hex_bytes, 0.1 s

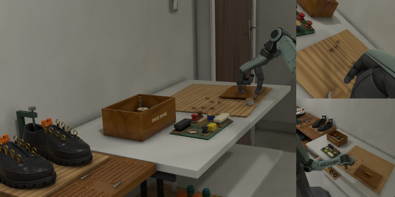R 430 407 1693, 0 100 0, -95 0 31, 25, tips 19 25 148, 19 87 150, 8 52 89, -13 48 80. Base. Camera 481, -1 24 97, 100 5 0

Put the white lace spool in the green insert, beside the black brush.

7F97FC850800800800C65800800800800800800800800800800800800800800800
